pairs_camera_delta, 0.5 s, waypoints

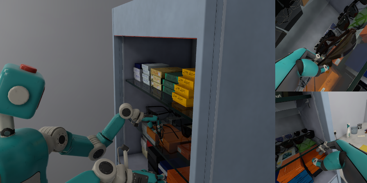R 56 232 670, 54 19 82, 82 14 -56, 14, tips 10 19 82, 16 43 83, 4 43 83, -7 26 44, -14 25 39. L 89 168 1030, 47 86 17, -88 48 2, 1, tips 9 -23 83, 16 -32 83, 3 -35 83, -7 -26 40, -14 -26 36. Camera 435, 0 -97 -23

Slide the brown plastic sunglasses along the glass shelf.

R: position x=+9 y=+2 z=+5 grip=-1 thumb thumb_x=+0 thumb_y=+0 thumb_z=+0 index index_x=+1 index_y=+0 index_z=+1 middle middle_x=+0 middle_y=+1 middle_z=+0 ring ring_x=+0 ring_y=+0 ring_z=+0 little little_x=+0 little_y=+0 little_z=+1 | L: position x=+18 y=+11 z=-46 rotation rx=+3.2 ry=+2.7 rz=+3.6 grip=-1 thumb thumb_x=+1 thumb_y=-10 thumb_z=-3 index index_x=-1 index_y=+3 index_z=-1 middle middle_x=+0 middle_y=+5 middle_z=-3 ring ring_x=+0 ring_y=-1 ring_z=-1 little little_x=+0 little_y=-1 little_z=-1
